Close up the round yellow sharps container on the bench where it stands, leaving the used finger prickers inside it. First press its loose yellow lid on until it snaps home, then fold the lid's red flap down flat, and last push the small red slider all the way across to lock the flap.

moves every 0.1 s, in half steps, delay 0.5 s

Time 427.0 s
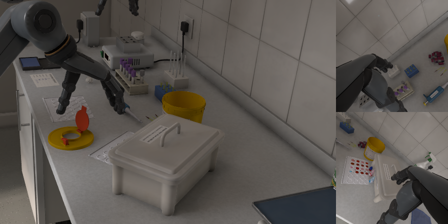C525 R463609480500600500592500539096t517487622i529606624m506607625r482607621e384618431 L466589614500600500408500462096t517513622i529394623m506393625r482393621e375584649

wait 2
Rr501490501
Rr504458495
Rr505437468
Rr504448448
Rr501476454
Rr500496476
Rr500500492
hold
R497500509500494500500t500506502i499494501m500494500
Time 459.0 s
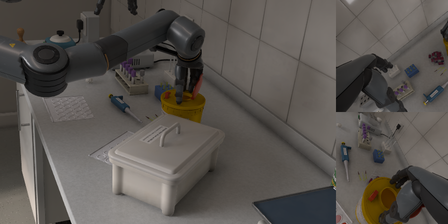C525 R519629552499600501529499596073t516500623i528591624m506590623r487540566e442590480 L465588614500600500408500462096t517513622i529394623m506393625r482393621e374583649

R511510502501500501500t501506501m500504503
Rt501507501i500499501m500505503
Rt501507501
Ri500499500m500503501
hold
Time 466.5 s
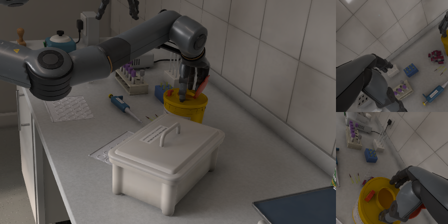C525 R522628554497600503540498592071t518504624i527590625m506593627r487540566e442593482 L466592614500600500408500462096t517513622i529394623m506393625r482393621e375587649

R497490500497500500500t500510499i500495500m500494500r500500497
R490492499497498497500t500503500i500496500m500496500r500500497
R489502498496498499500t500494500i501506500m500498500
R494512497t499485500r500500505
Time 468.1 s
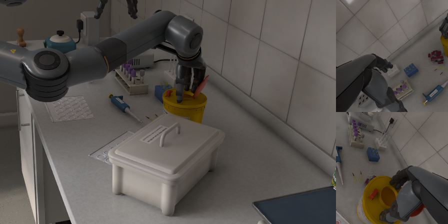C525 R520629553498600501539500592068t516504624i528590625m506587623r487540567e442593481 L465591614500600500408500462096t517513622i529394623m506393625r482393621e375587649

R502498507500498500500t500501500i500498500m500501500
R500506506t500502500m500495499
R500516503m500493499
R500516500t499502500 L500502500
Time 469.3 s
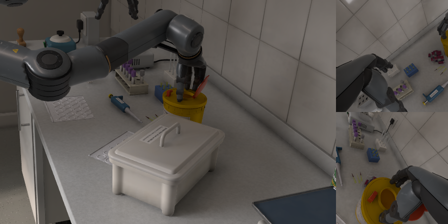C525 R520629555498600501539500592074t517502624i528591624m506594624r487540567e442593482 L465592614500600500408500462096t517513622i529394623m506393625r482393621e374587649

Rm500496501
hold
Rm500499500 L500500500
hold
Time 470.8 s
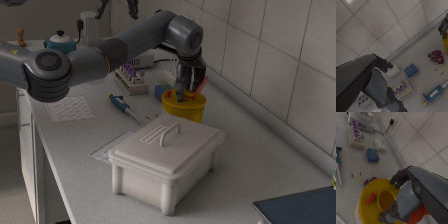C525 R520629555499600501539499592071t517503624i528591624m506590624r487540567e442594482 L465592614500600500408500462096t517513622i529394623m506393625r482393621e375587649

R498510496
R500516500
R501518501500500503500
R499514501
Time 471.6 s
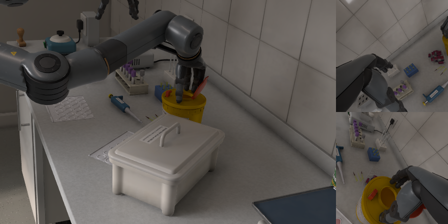C525 R520628552498600501539500592072t517502624i528591624m506591625r487540567e442594480 L466592614500600500408500462096t517513622i529394623m506393625r482393621e375587649

R498580493493500510500
R498636487489500517500
R507506501500500500500
R513508504503500500500t502503501m500501503
Ri500499501
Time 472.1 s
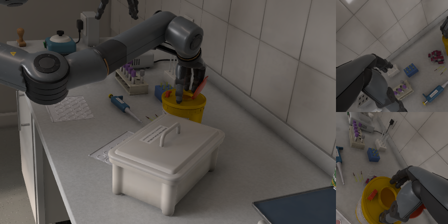C525 R520629552498600502539499592073t517502624i528591624m506591624r487540567e442594480 L465592614500600500408500462096t517513622i529394623m506393625r482393621e375587649

Rt502504501
Rt500503500
hold
hold
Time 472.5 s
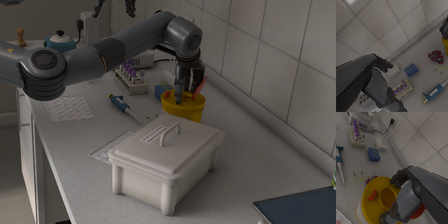C525 R519629553497600502539500592074t515500623i528591624m506590623r487540567e442594482 L463591614501600500408501462096t517513622i529394623m506393625r482393621e374587649

R500486500499504501500t499502500m500499500
R500460497499510501500t499508500i499494500m500494500
R508434491500518497500t500512500i499490500m500489500
R521428484500524497500t500512500i499490500m500488500
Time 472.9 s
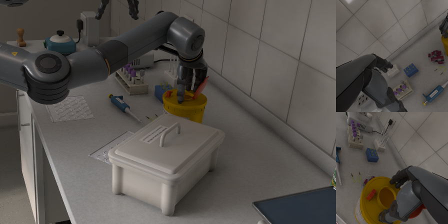C525 R521629553498600503539498592072t517503624i528591625m506592625r487540567e442594481 L465592614500600500408500462096t517513622i529394623m506393625r482393621e375587649

R541448470501528499500t500509500i499490500m500489500
R561474461501530499500t500507500i500497500m500496499r500500499
R558496461501530496500t500498500i500498500m500498500r500501500
R544506464501532496500t500499500i500498500m500498500r500501500
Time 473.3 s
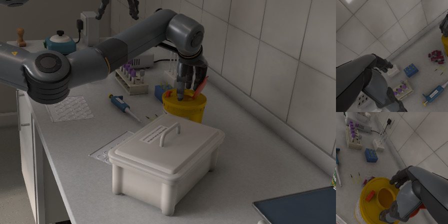C525 R521625553497600502542499591068t517505624i527589625m506590625r487540567e442593480 L466592614500600500408500462096t517513622i529394623m506393625r482393621e375587649

R517516470501536496500t501508499i499492499m500493499r500500499
R491520481500534494500t500502500i500498500m500498500r500499500
R465512500501524496500e484522450
R451496515500512497500r500500501
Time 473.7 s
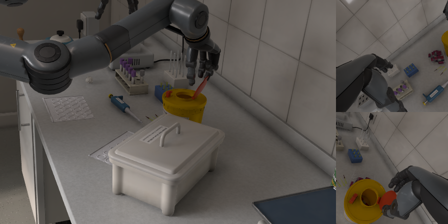C525 R529614547500600503559498580043t517518624i526577625m506577625r487540567e443588481 L465592614500600500408500462096t517513622i529394623m506393625r482393621e375587649

R443492523i500501500m500501500
R443496526
R449508526
R453520524
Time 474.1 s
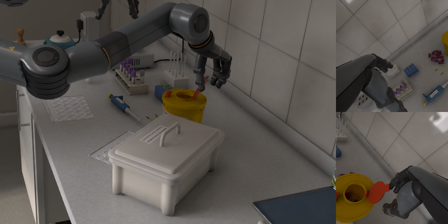C525 R534617541503600503577495564034t517522623i526573625m506573624r487540566e442591476 L466592614500600500408500462096t517513622i529394623m506393625r482393621e375587649

R460528523
R465530520
R474530517
R481530512
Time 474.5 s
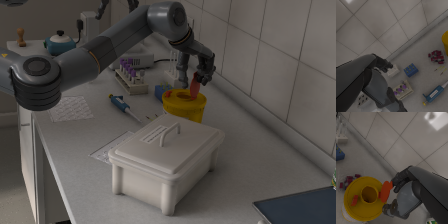C525 R523616545505600503580494559040t517519624i526575625m506575625r487540567e439593469 L466592614500600500408500462096t517513622i529394623m506393625r482393621e375587649

R489530506
R496530502
R500530500
R500538500
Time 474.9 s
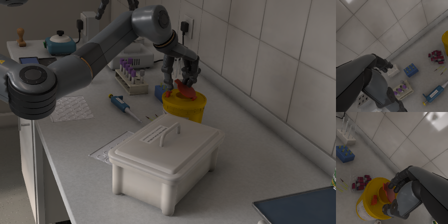C525 R514622550505600503580494560040t517519624i526575625m506575625r487540567e437597466 L466592614500600500408500462096t517513622i529394623m506393625r482393621e374587649

R501536499
R501536499
hold
hold
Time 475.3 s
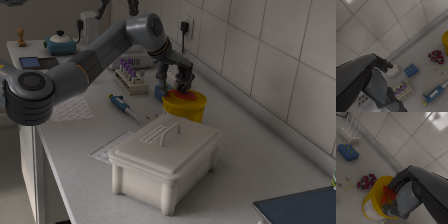C525 R511627552505600504580494560040t517519624i526575625m506575625r487540567e436600466 L466592614500600500408500462096t517513622i529394623m506393625r482393621e375586649

Rt501508500m500501501
Rt502512500
Rt503517498
Rt503518497
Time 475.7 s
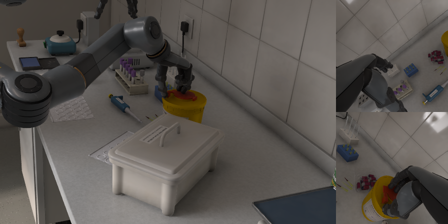C525 R511627552507600506580491559039t517519624i526575624m506574624r487540567e435601465 L465591614500600500408500462096t517513622i529394623m506393625r482393621e374587649

Rt503519496
Rt503518495
Rt503518494
Rt503518494i500499500
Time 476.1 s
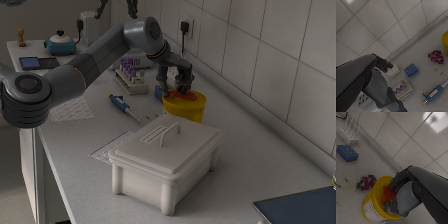C525 R511627552507600506580490559032t518525624i526574624m506574624r487540567e435601465 L465592614500600500408500462096t517513622i529394623m506393625r482393621e374587649

Rt503518494
Rt504518493
hold
Rt501500500
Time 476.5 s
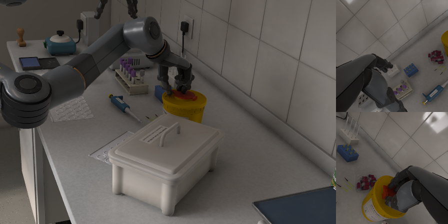C525 R511627552508600506580490560021t520538622i526576625m506576624r487540567e435601465 L465591614500600500408500462096t517513622i529394623m506393625r482393621e374587649

R500532497t500496502i500499500
R501522496t499495502
R501508496
R501492496t499496502
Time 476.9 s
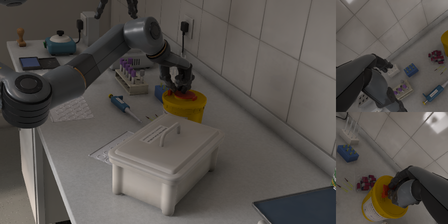C525 R511627553508600506579490560002t522556616i526576624m506575624r487540567e435601465 L465592614500600500408500462096t517513622i529394623m506393625r482393621e374587649

R501474496t499495502
R501460499t500499501
R499460499e507476501
R500474500t501502499
